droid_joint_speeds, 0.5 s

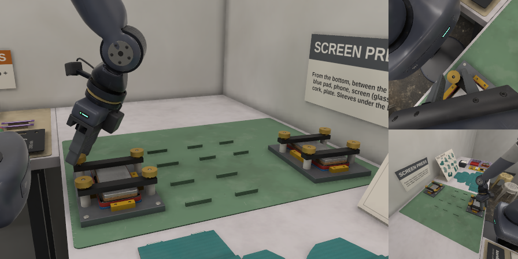R joints 8 32 120 14 54 -166, 269 16 71, -38 26 -89, 55 84 0, 38. Torso joints 523. Base. Camera 236 -635 320, 37 88 -31, 92 -38 1

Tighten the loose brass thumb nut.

[-0.40, -0.38, 0.48, -0.44, -0.92, 0.02, 0.65, 0.000, 0.000, 0.000, 0.000]
